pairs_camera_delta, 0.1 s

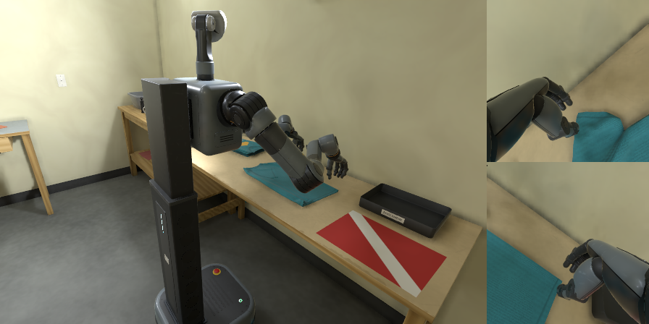R 452 66 1274, -2 92 40, 82 -21 53, 36, tips 17 21 123, 26 73 125, 6 73 125, -15 73 121. L 325 -64 1565, -2 91 40, -82 22 -53, 36, tips 17 -21 124, 26 -73 125, 6 -74 125, -15 -73 121. Base. Camera 1448, 2 -92 -40

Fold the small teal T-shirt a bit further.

R: position x=+0 y=+23 z=+10 grip=+1 thumb thumb_x=+0 thumb_y=+0 thumb_z=+0 index index_x=+0 index_y=+0 index_z=+0 middle middle_x=+0 middle_y=-1 middle_z=+0 ring ring_x=+0 ring_y=+0 ring_z=+0 | L: position x=+0 y=+23 z=+10 grip=-1 thumb thumb_x=+0 thumb_y=+0 thumb_z=+0 index index_x=+1 index_y=-1 index_z=+1 middle middle_x=+0 middle_y=+0 middle_z=-1 ring ring_x=+0 ring_y=+0 ring_z=+0 | base forward=+0 left=+0 turn_left=+0.0
